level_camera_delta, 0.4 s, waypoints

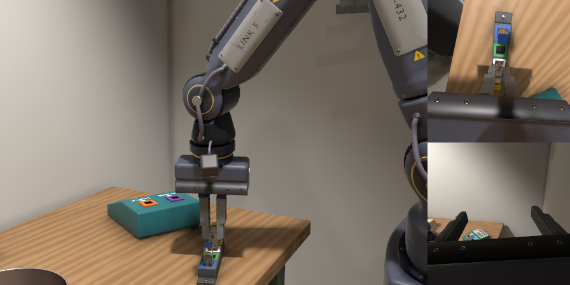R 275 -74 1066, -98 7 17, 18 5 98, 110. L 1 299 738, 2 99 10, -99 0 13, 12. Camera 350, 0 20 98, 100 0 0

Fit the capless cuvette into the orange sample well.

R500500500 L498450503500509500489
